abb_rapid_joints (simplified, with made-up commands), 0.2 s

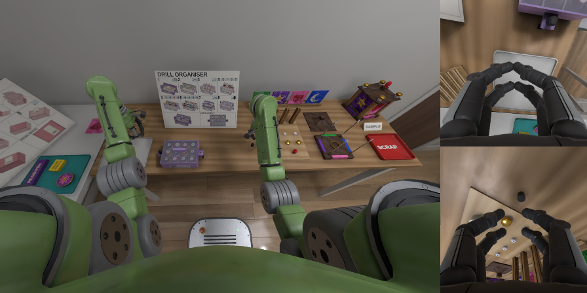R joints -5 -11 67 61 111 143 89, 525 -208 70, 12 -19 -97, 82 57 -1, 26, tips 18 -21 146, 18 21 147, -18 21 147, -18 -21 147. L joints 23 4 78 31 60 -148 43, 524 385 119, 1 0 -100, -99 -11 -1, 0, tips 19 5 146, 18 -8 146, -18 -5 146, -18 8 146. Torso joints 653. Base. Camera 102 0 685, 52 -1 -85, -2 -100 0
T_ROB_R: MoveAbsJ [-5.1,-11.4,67.0,61.5,111.2,143.1,89.0], v10, fine, tool0;
T_ROB_R: g_MoveTo 26.0;
T_ROB_R: Set_thumb [18.4,-21.0,146.3];
T_ROB_R: Set_index [18.4,21.0,146.8];
T_ROB_R: Set_middle [-18.4,21.0,146.8];
T_ROB_R: Set_ring [-18.4,-21.0,146.8];
T_ROB_L: MoveAbsJ [23.1,4.1,78.3,30.7,60.5,-148.0,43.4], v10, fine, tool0;
T_ROB_L: g_MoveTo 0.0;
T_ROB_L: Set_thumb [18.6,5.2,146.1];
T_ROB_L: Set_index [18.4,-7.8,146.2];
T_ROB_L: Set_middle [-18.4,-4.8,145.8];
T_ROB_L: Set_ring [-18.4,8.3,145.7];
Set_torso [652.9];
Set_base [0.0,0.0,0.0];

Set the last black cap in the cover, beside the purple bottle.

T_ROB_R: MoveAbsJ [-7.0,-9.8,60.9,63.9,115.2,137.3,94.9], v150, fine, tool0;
T_ROB_R: g_MoveTo 26.1;
T_ROB_R: Set_thumb [18.4,-21.4,147.1];
T_ROB_R: Set_index [18.4,21.5,146.8];
T_ROB_R: Set_middle [-18.4,21.5,146.8];
T_ROB_R: Set_ring [-18.4,-21.5,146.9];
T_ROB_L: MoveAbsJ [23.1,3.9,78.3,30.9,60.4,-147.9,43.3], v10, fine, tool0;
T_ROB_L: g_MoveTo 0.3;
T_ROB_L: Set_thumb [18.6,2.9,145.0];
T_ROB_L: Set_index [18.4,-3.9,144.5];
T_ROB_L: Set_middle [-18.4,-1.1,144.4];
T_ROB_L: Set_ring [-18.4,4.7,144.7];
Set_torso [654.3];
Set_base [0.1,0.1,0.0];
